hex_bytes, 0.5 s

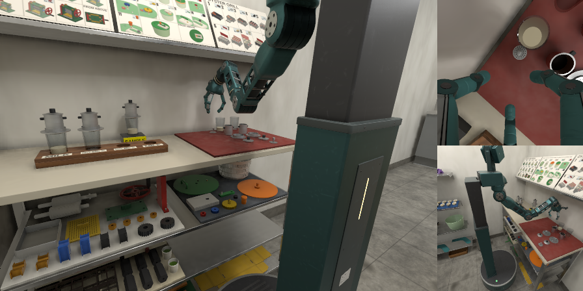R -37 113 1186, -17 97 18, 65 25 -71, 70, tips 0 -43 152, 37 21 153, -37 21 153. Base. Camera 266, 1 26 96, 100 -3 0

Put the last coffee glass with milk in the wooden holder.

C1676E8FF80B803822887800800800800800800800800800800800800
